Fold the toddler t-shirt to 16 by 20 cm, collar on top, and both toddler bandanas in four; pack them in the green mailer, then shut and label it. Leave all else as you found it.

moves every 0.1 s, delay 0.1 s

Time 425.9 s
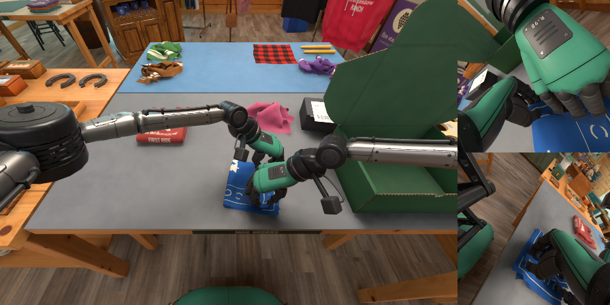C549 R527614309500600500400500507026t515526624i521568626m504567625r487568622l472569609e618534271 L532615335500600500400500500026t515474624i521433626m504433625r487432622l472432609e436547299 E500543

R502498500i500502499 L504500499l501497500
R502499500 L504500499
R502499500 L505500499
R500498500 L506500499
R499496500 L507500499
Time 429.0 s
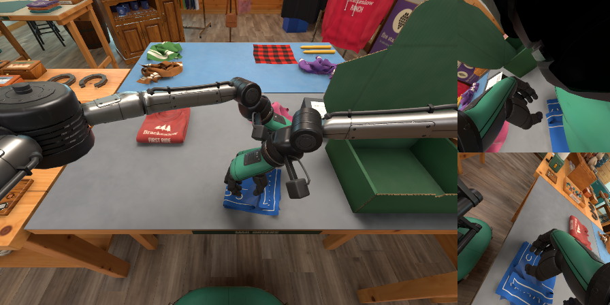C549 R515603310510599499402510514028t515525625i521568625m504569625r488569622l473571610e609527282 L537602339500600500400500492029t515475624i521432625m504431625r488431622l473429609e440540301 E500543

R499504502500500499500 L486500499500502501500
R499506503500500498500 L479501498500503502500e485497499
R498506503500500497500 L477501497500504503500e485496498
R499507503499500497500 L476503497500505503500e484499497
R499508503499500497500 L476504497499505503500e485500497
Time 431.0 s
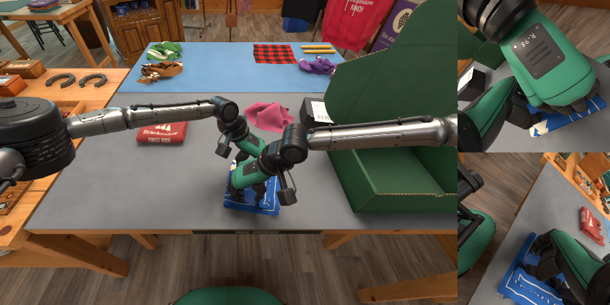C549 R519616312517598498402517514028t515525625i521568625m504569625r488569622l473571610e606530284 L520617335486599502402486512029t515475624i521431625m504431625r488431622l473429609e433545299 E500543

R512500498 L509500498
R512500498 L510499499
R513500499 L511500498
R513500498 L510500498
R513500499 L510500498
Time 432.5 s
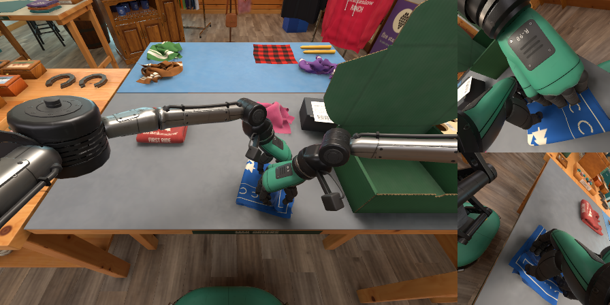C549 R537616310517598498402517514028t515525625i521568625m504569625r488569622l473571610e619530270 L535617333486599502402486512029t515475624i521432625m504431625r488431622l473429609e446546300 E500543

R512500498 L511500499
R512499498 L509499499
R509495499 L506495500
R506491499 L501490502e502491502
R504487499 L498485504e499489502
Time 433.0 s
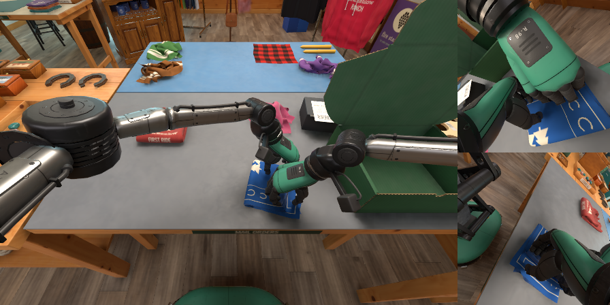C549 R542614309517598498402517514028t515525625i521568625m504569625r488569622l473571610e621529266 L539615332486599502402486512029t515475624i521432625m504431625r488431622l473429609e449544300 E500543

R505484499 L497483505
R505483498 L497482506
R505484498 L498482506
R505486499 L498484505
R504488499 L499487504
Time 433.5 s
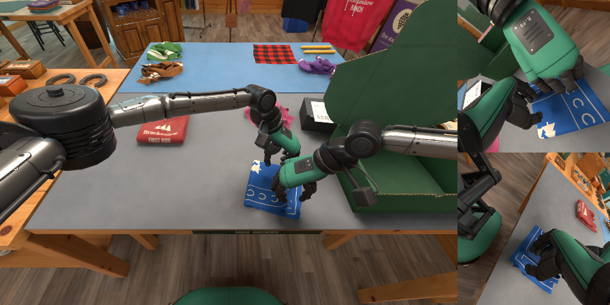C549 R545606308517598498402517514028t515525625i521568625m504569625r488569622l473571610e624528261 L538607335486599502402486512029t515475624i521432625m504431625r488431622l473429609e448541301 E500543

R502493499 L499493502
L499497500
hold
hold
hold
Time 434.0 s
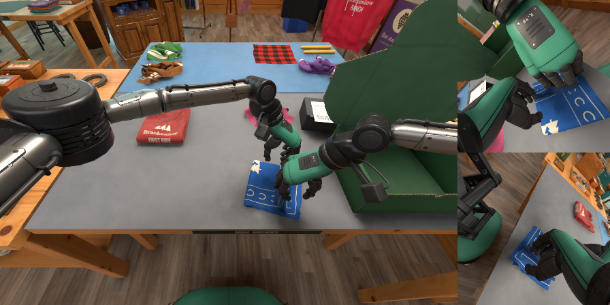C549 R546605308517598498403517514028t515525625i521568625m504569625r488569622l473571610e624528260 L537605336486599502402486512029t515475624i521432625m504431625r488431622l473429609e448540301 E500543

R505497500500501501500t500495499i500506500m500505500r500505500l500505500 Lt500495500i500505500m500505500r500505500l500505500
R511495500501503502500t500492499i500508500m500508500r500508500l500508500
R515492500501504503500t500493500 Lt500498500i500502500m500501500
R517492500501504504500 Lt500495499i500503499m500501500
R518491500501505504500 Lt500499500i500501500m500501500
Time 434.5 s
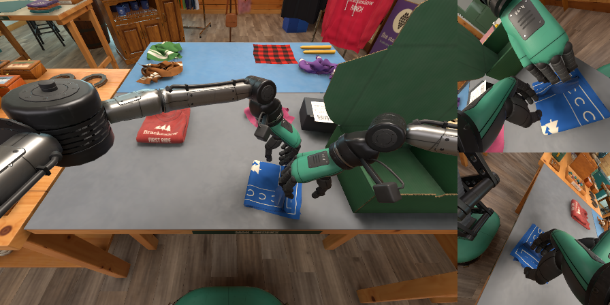C549 R552602308512599498403513519044t515518624i521576625m504576625r488577622l472579610e627529253 L537605336486599502402486512019t515470624i521437625m504435625r488436622l473434609e448540301 E500543

R519490501501506504500 Lt500496499i500503499
R519489501501506505500 L498499498500501499500t501490497i500506498m500503499
R519489501501506505500 L495498495500501498500t500501500i500499500m500501500
R518490502501507505500 L493498493500501497500t500499500i500500501m500501500
R516490502501507505500 L491498492499501496500t499506502i500496502m500499501
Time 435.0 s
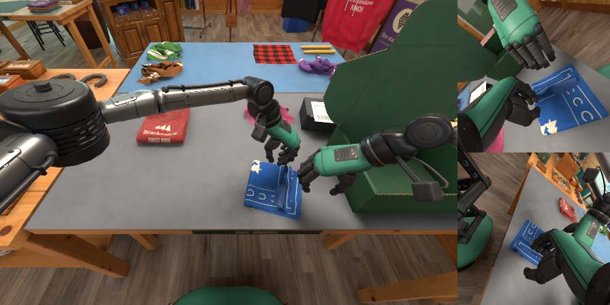C549 R561597309504600499405504530044t515517624i521576625m504576625r488577622l472579610e631530240 L536604334489599502401489513014t515466623i521438625m504437625r488436622l473434609e444540301 E500543

R514490503501508504500 L491499491499502496500
R512490503501508503500 L491499490499502495500t500503501i500499500
R510490505500509501500 L492499489499502495500
R509491506500510500500 L492499489499502495500
R507491507500510500500 L493500488499502496500
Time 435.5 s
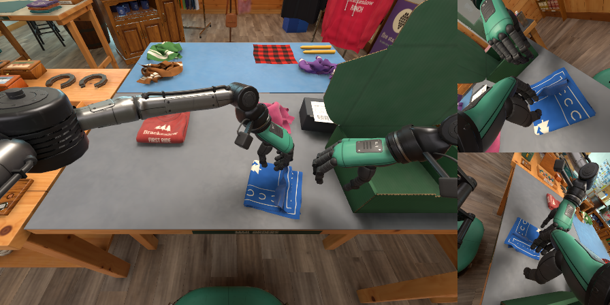C549 R566592311500600500411500545044t515517624i521576625m504576625r488577622l472579610e631531233 L532604328498600501401498517018t515470624i521437625m504437626r488436622l473434609e435543300 E500543

R506492508500509500500 L494501487499502496500e486501497
R505493508500508500500 L495502487499502497500
R504494508500507500500 L496503488499502497500
R502495507500506500500 L497505488499502498500
R501496506500505500500 L497505488500502498500
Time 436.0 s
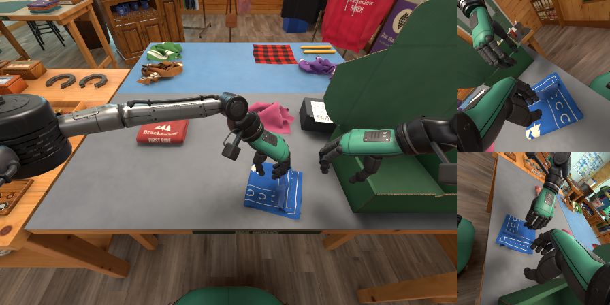C549 R568589315500600500417500556044t515517624i521576625m504576625r488577622l472579610e632531232 L530605322503600499402503520018t515470624i521437625m504437626r488436622l473434609e429544298 E500543

R500497503 L498506489500502499500
L498506490499502499500
L499506492499501499500
L499505493500501499500
L500503495500501499500
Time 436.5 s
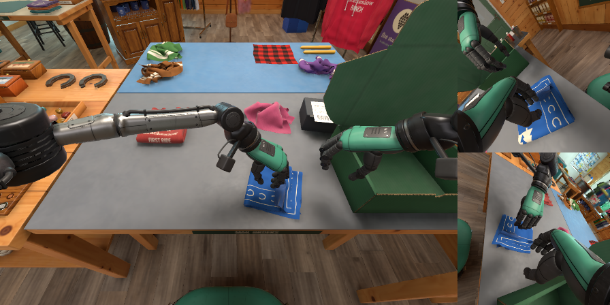C549 R568588316500600500418500557044t515517624i521576625m504576625r488577622l472579610e631531232 L529608318505600499403505522018t515470624i521437625m504437626r488436622l473434609e427546297 E500543

hold
hold
hold
L501502499
L502505499
L502509498
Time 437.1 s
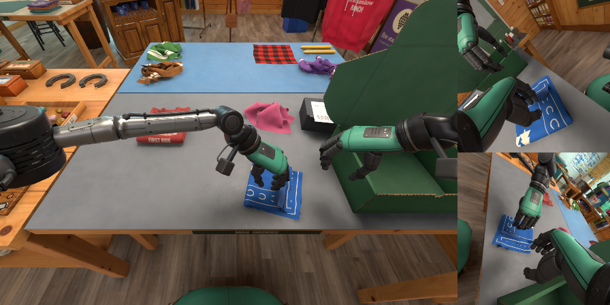C549 R568588316500600500418500557044t515517624i521576625m504576625r488577622l472579610e631531232 L530609317505600499403505523018t515470624i521437625m504437626r488436622l473434609e427547297 E500543

L502510499
L502511498500500499500
L502512499
R500500500 L500512499
L500511500
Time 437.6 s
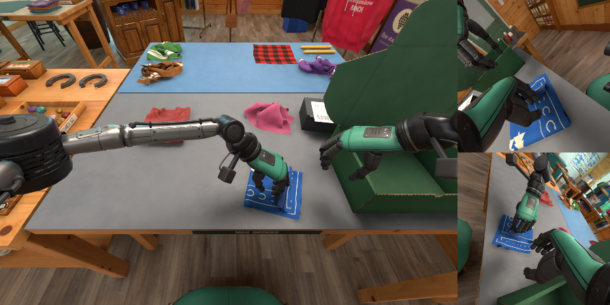C549 R568588316500600500418500557044t515517624i521576625m504576625r488577622l472579610e631531232 L531615317506600499403506523018t515470624i521437625m504437626r488436622l473434609e429551296 E500543

L500510500
L500508500
Le501498501
hold
hold
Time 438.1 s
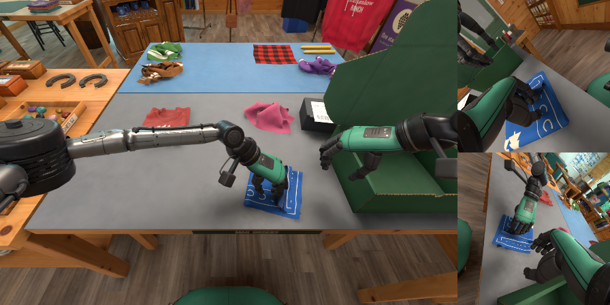C549 R568588316500600500418500557044t515517624i521576625m504576625r488577622l472579610e632531232 L530618317506600499403506523017t515469624i521437625m504437626r488436622l473434609e429551296 E500543

hold
L501502499t500507500i500494500m500494500r500495500l500495500
L503502499500500501500t500514500i500489500m500489500r500489500l500489500
L504502499t500522500i500484500m500484500r500486500l500485500
L503502499500500501500t500528499i500483500m500483500r500484500l500483500
L502502499500500501500t500532498i500482500m500483500r500482500l500485498
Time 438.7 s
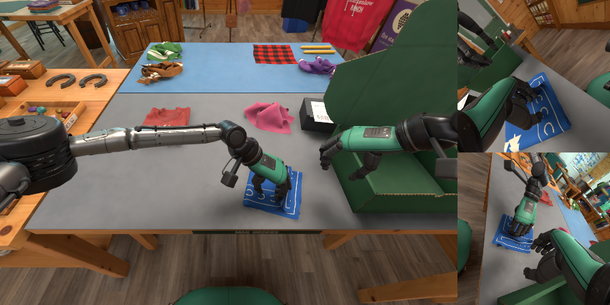C549 R568588316500600500418500557044t515517624i521576625m504576625r488577622l472579610e631531232 L532618317505600499403505523051t515486624i521421625m504420626r488421622l472417610e431551297 E500543

L502502499t501533496i500482500m500483500r500482500l500486496
L502502500t501530494i500483500m500482500r500484499l501490496
L503501499500500500500t501521493i500490500m500482499r500483499
L504500499t500510495i500494499m500485499r500489499l500493497
L504500499500500501500t500505497m500489498r500496500l499494497
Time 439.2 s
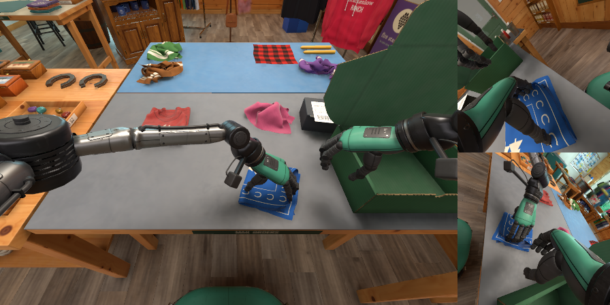C549 R568588316500600500418500557044t515517624i521576625m504576625r488577622l472579610e632531232 L533618316504600499403504523096t516523618i521398625m504397625r488396622l473402606e432551297 E500543

L504500499t499492504m501494499
L503500499t499483507i500501500m500502500r500506500l499500500
L503500499t499478508i500504501m500507501r500506500l500503501
L503500499t500477506i500506501m500509501
L504500499t500484504i500504501m500508501r500504500l500503502
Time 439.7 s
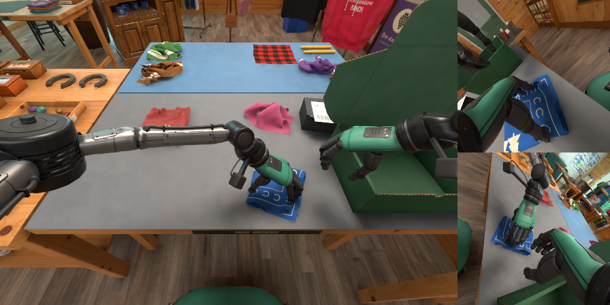C549 R568588316500600500418500557044t515517624i521576625m504576625r488577622l472579610e632531232 L535618316503600499403503523096t515509624i521403627m504395625r488400621l472401605e434551297 E500543

L504501499500500501500t500492502i500500499m500504501r500504500
L503502499t501499500i500497499m500501500
L503502499t501502500i500495499m500499500
L503502499t501503499i500494498
L503502499i500494498
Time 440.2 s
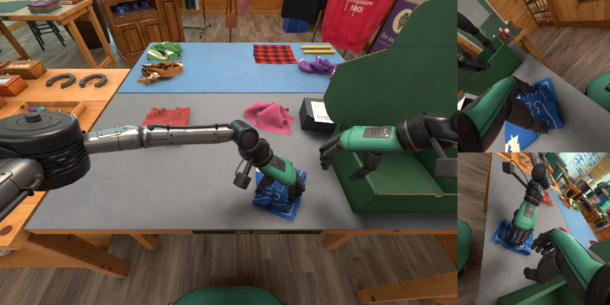C549 R568588316500600500418500557044t515517624i521576625m504576625r488577622l472579610e632531232 L537618315502600499403502523087t515504625i521405627m504400626r488404621l472403606e436550298 E500543

L503501499t500502500m500499500
L503501499
L504501499t500501500i500495498
L504501499
L504501498
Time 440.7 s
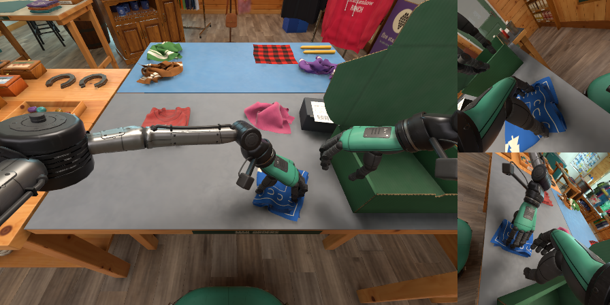C549 R568588316500600500418500557044t515517624i521576625m504576625r488577622l472579610e632531232 L538618315502600499403502523090t515508624i521405627m504399626r488404621l472403606e437551298 E500543

L503501499
L503501499501500501500
L503501499
L504501499
L503501499m500499500
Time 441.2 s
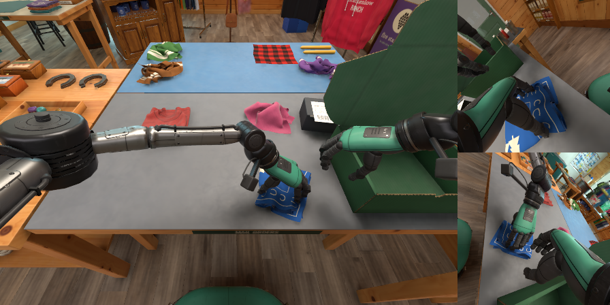C549 R568588316500600500418500557044t515517624i521576625m504576625r488577622l472579610e632531232 L540618315502600500403502523090t515508624i520405627m504399626r488404621l472403606e439550298 E500543

L502501499
hold
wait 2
L500495500
L500489500
L499483501
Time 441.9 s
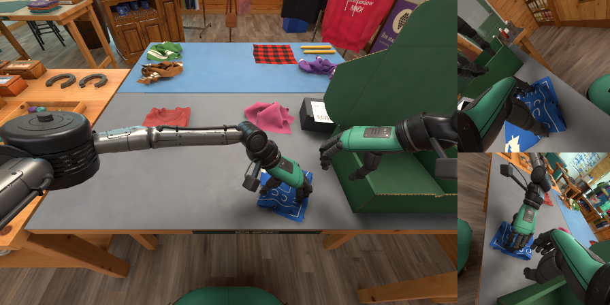C549 R568588316500600500418500557044t515517624i521576625m504576625r488577622l472579610e631531232 L540616315502600500403502523090t515507624i520405627m504399626r488404621l472403606e439550298 E500543

L497481501t500501500
L495481501500498500500t500503499i501491497m500497499r500494500l500494497e493487502
L494483502500496500500e492486502
L493484503500493500500m500498500r500494500
L491485505499491500500r500496500
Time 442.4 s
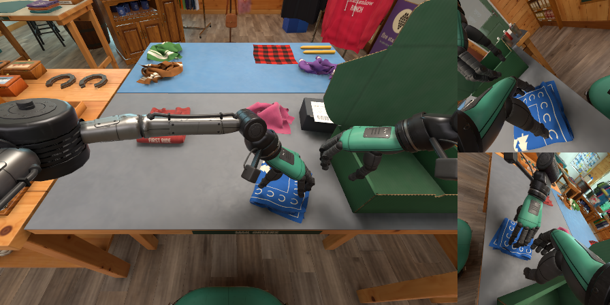C549 R568589316500600500418500557044t515517624i521576625m504576625r488577622l472579610e631531232 L538608315502600500402501518096t515510624i521401626m504396625r488398622l472397603e435544299 E500543

L487484507500490500500
L484485507500489501500
L481486508500489501500
L479487510500489500500
L477488512500489500500
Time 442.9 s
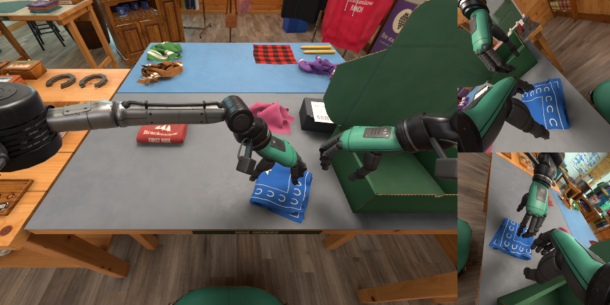C549 R568589316500600500418500557044t515517624i521576625m504576625r488577622l472579610e631531232 L530600320501600500400501499096t515510624i521400626m504396625r488395622l472397603e426538298 E500543

L475490512500490501500e479489494
L474492512499490501500e479490493
L474494513500491501500e480492492
L475495513500491500500e480495491
L476496512500492500500e482496491
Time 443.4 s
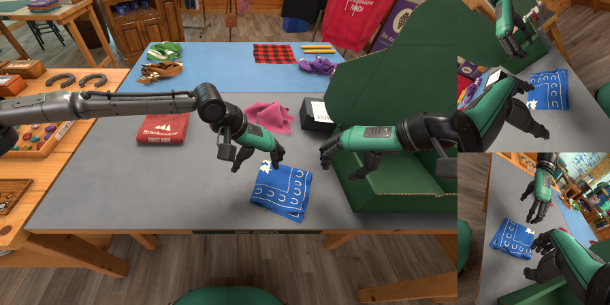C549 R568588316500600500418500557044t515517624i521576625m504576625r488577622l472579610e631531232 L518597325500600500401500483096t515510624i521400626m504396625r488395622l472397603e415534294 E500543

L478498510500493500500e485497492
L482499509500495501500
L489500505
hold
hold
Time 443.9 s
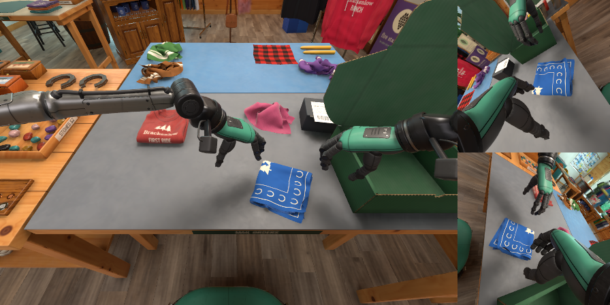C549 R568589316500600500418500557044t515517624i521576625m504576625r488577622l472579610e632531232 L510596330500600500403500474096t515510624i521400626m504396625r488395622l472397603e410533291 E500543

hold
B500503500
B501513500
B501527500
R496498500500501499500 B501541500
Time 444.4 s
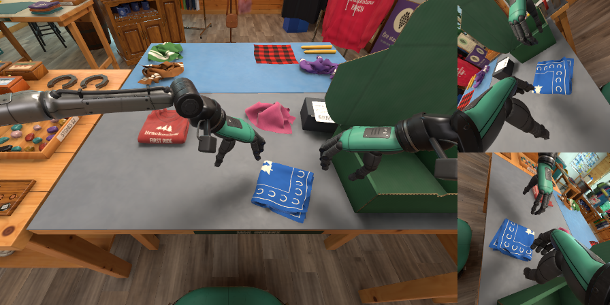C549 R568589316499600500418499557044t515517624i521576625m504576625r488577622l472579610e629531232 L509596329499600500403499475096t515510624i521400626m504396625r488395622l472397603e408533292 E500543

R494498500 B501551500
B501557499
B501558499
L501500500 B501554499
B501547500
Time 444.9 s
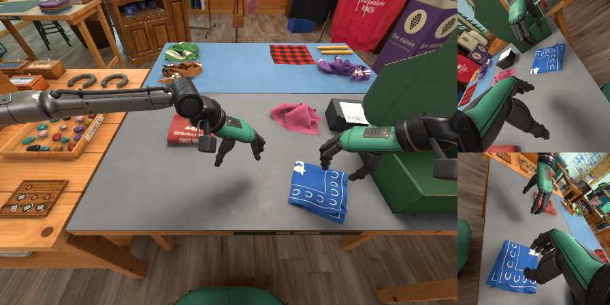C549 R569588316500600500418500558044t515517624i521576625m504576625r488577622l472579610e632531232 L510596330500600500403500475096t515510624i521400626m504396625r488395622l472397603e411533292 E500543

B500537500
B500523500
hold
hold
hold
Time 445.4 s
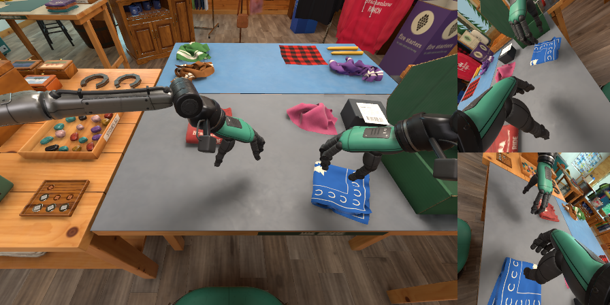C549 R568589316500600500418500558044t515517624i521576625m504576625r488577622l472579610e631531232 L510596330500600500403500475096t515510624i521400626m504396625r488395622l472397603e410533291 E500543

hold
hold
hold
E486499
E460495
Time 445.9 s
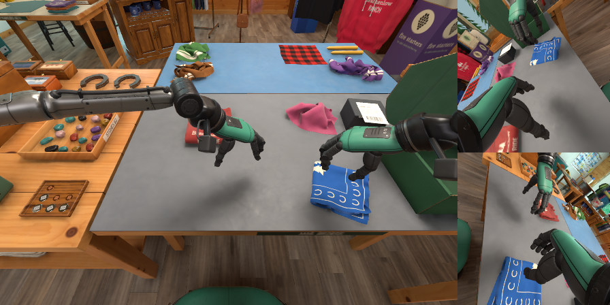C549 R568589316500600500418500557044t515517624i521576625m504576625r488577622l472579610e632531233 L509596330500600500403500474096t515510624i521400626m504396625r488395622l472397603e410533291 E500543

E431491
E414489
E420490
E446493
hold
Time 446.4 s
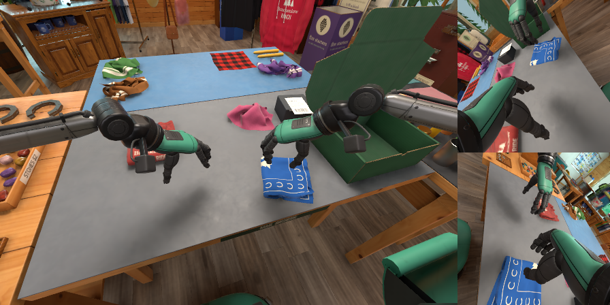C546 R534589333500600500403500525044t515517624i521576625m504576625r488577622l472579610e622532277 L474597325500600500418500442096t515510624i521400626m504396625r488395622l472397603e394534254 E479540

hold
hold
hold
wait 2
R498500505500504500500
R496500510500507500500
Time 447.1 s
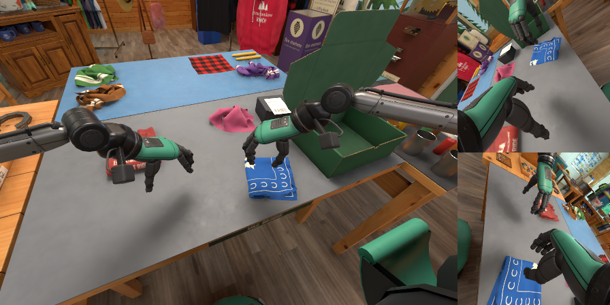C545 R530590334500600500402500522044t515517624i521576625m504576625r488577622l472579610e620532281 L471597324500600500421500439096t515510624i521400626m504396625r488395622l472397603e394534250 E477540

R494500514500510500500
R494500515500512500500
R493500518500513500500
R493500519501514500500
R493500521501516500500
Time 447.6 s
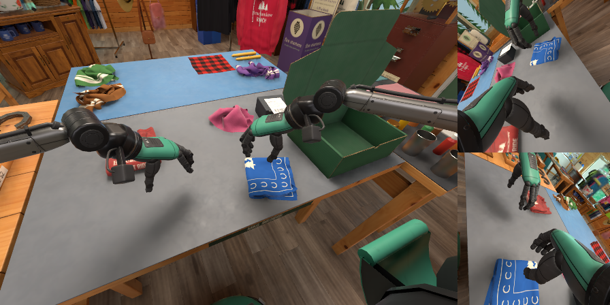C545 R527590342500600500410500543044t515517624i521576625m504576625r488577622l472579610e618531286 L471597324500600500421500439096t515510624i521400626m504396625r488395622l472397603e393534250 E477540

R493500521501517500500
R493500523500518500500
R493500523500518500500
R493501525500519500500
R493501525501520500500
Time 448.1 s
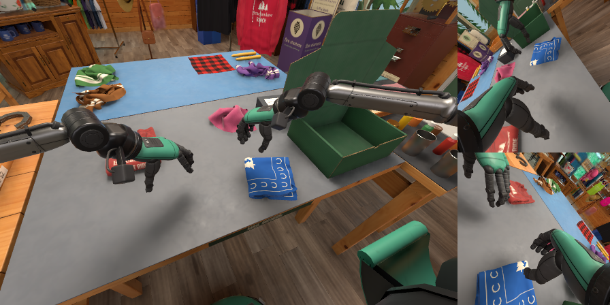C545 R523590354500600499427501569044t515517624i521576625m504576625r488577622l472579610e613530294 L471597324500600500421500439096t515510624i521400626m504396625r488395622l472397603e393534250 E477540

R494501525501521500500
R494501524501521500500
R495502524501521500500e484494517
R496502525501521499500
R497502525501521499500
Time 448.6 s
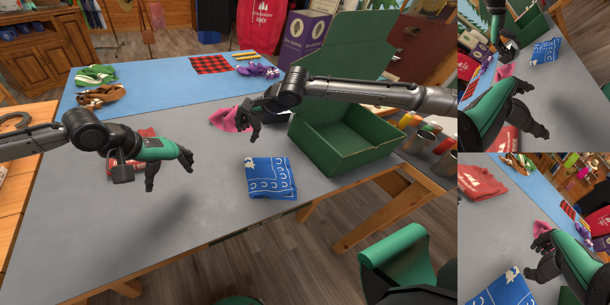C545 R521591365500600500453500588044t515517624i521576625m504576625r488577622l472579610e604528303 L471597324500600500421500439096t515510624i521400626m504396625r488395622l472397603e394534250 E477540

R498504525501521500500
R501505525501521500500
R503506525501520500500
R505507524501519500500
R505508523502519500500
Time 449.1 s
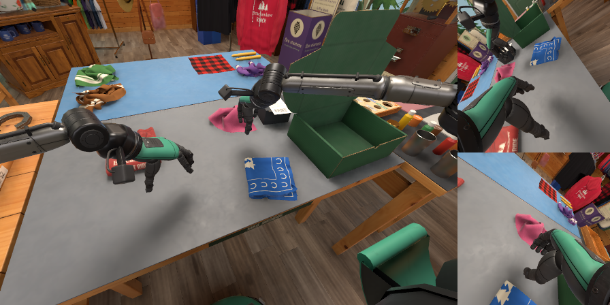C545 R521594380500600501491499600044t515517624i521576625m504576625r488577622l472579610e595528310 L471597324500600500421500439096t515510624i521400626m504396625r488395622l472397603e394534250 E477540

R506508522502518500500
R507508522501517500500e481499511
R508508521501516500500e482500510
R508507519501516499500
R507507517501514499500
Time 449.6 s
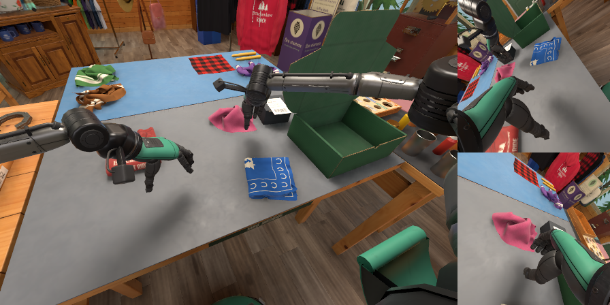C545 R525598390500600502518498598044t515517624i521576625m504576625r488577622l472579610e586529315 L471597324500600500421500439096t515510624i521400626m504396625r488395622l472397603e394534250 E477540

R507506516501513500500
R506506514501511500500
R505505511501509500500
R503503506
R502501502500502500500
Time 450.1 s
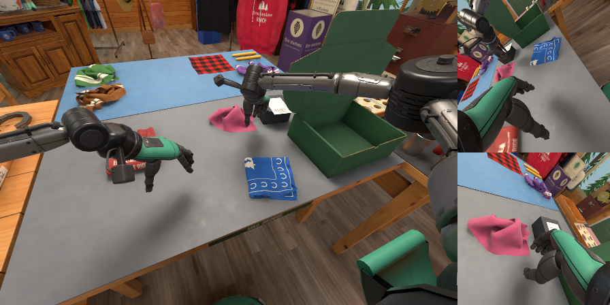C545 R528601397501600503537497593044t515517624i521576625m504576625r488577622l472579610e581531318 L471597324500600500421500439096t515510624i521400626m504396625r488395622l472397603e394534250 E477540

hold
hold
hold
R501501503501501500500t500502500r500496500l500497500
R502503507501502500500t501507499i500498500m500499500
R504506510500503500500t500503500i500499500m500498500r500498500l500500499
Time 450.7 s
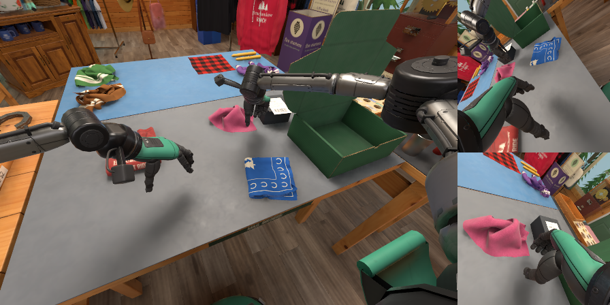C545 R528601398501600504539496592043t515518624i521576625m504576625r488575622l472577610e580531318 L471597324500600500421500439096t515510624i521400626m504396625r488395622l472397603e394534250 E477540

R504508512500503500500t500503500m500499500r500499500l500499500
R505509512500504500500t501509499i500495500m500497500l500499500
R504510512500504500500t500501500i500500501m501500500
R504511512500504500500t500506499i500496500m500497500
R504513511500504500500t499494501i500501500m500499500
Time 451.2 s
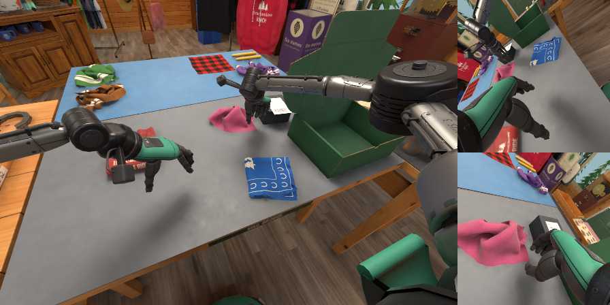C545 R531607404501600503545497589033t515526624i521573626m504574625r488573622l472576609e574535320 L471597324500600500421500439096t515510624i521400626m504396625r488395622l472397603e394534250 E477540

R504513509501505500500
R503514507501505500500i500501500
R502514505
R501514503500501500500
R502514502
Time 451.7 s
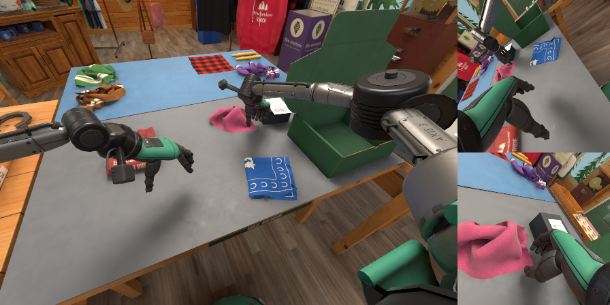C545 R532614408501600503550497586037t515521625i521573625m504573625r488573622l472575609e569539320 L471597324500600500421500439096t515510624i521400626m504396625r488395622l472397603e394534250 E477540

R501513502e493504501
R501512501
R501510501
Rr499501499
R501504500
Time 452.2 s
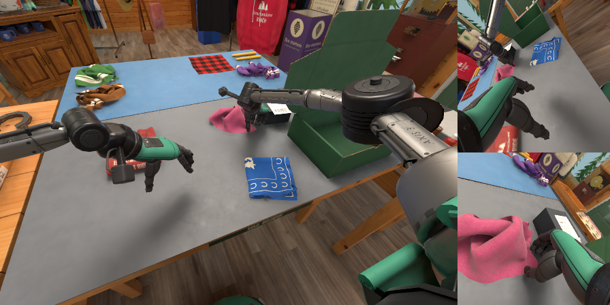C545 R532618409502600503550496586037t514521625i521573625m504573625r488573622l472575609e567541321 L471597324500600500421500439096t515510624i521400626m504396625r488395622l472397603e394534250 E477540

Rt501500500
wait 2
Rt501505500i500495500m500495500r500496501l500496500
hold
Ri500495500m500495500r500496500l500496500
Rt501505500i500495500m500495500r500494500l500495500
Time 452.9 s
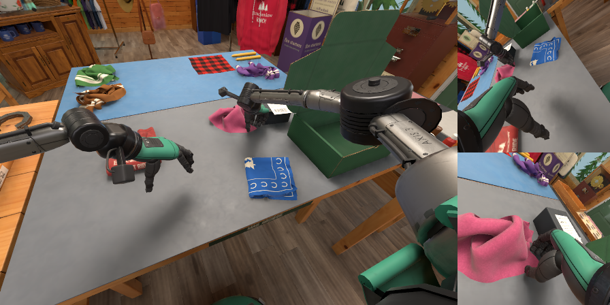C545 R532618409501600503550497586029t514524624i521568625m504568625r487569622l472572609e567541321 L471597324500600500421500439096t515510624i521400626m504396625r488395622l472397603e394534250 E477540

Ri500495500m500495500l500495500
Rt501505500i500495500m500495500r500495500l500495500
Rt500505500i500495500m500495500r500494500l500494500
Rt500505500i500495500m500495500r500495500l500494500
Rt500506500i500495500m500495500r500495500l500494500
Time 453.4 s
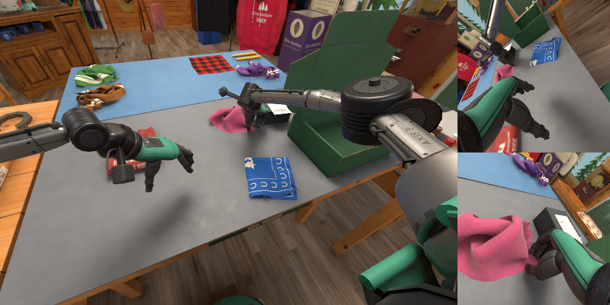C545 R532618409501600503550497586017t515528625i521560625m504560625r487560622l472563609e567541321 L471597324500600500421500439096t515510624i521400626m504396625r488395622l472397603e394534250 E477540

Rt500506500i500495500m500495500r500494500l500494500
Rt501506500i500495500m500495500r500494500l500494500
Rt501506500i500494500m500495500r500494500l500494500
Rt501507500i500494500m500495500r500494500l501494500
Rt500507499i500494499m500495500r500494500l501494500
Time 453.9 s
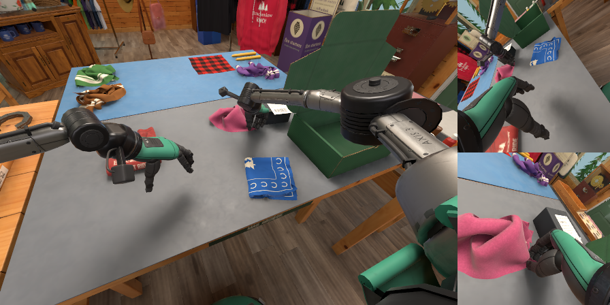C545 R532618409501600503550497586004t515535625i521553626m504553625r487552622l472554610e567541321 L471597324500600500421500439096t515510624i521400626m504396625r488395622l472397603e394534250 E477540

Rt500507500i500494499m500495500
Ri500497499m500497499
Rt501511497i499494498m500497498
R501504500t502520493i499490496m500494497
Rt503524490i499489495m501493497
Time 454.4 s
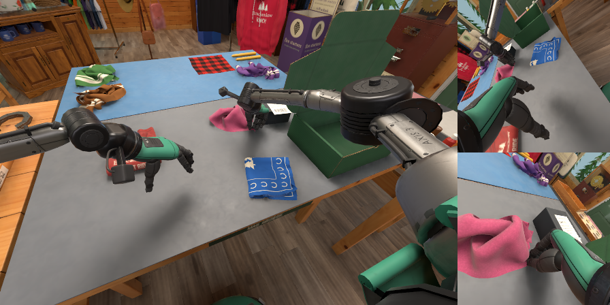C545 R532618409501600503550497586000t515540625i521547625m504550625r487547622l473549610e567541321 L471597324500600500421500439096t515510624i521400626m504396625r488395622l472397603e394534250 E477540

hold
hold
Rt502521491i495492496
hold
hold
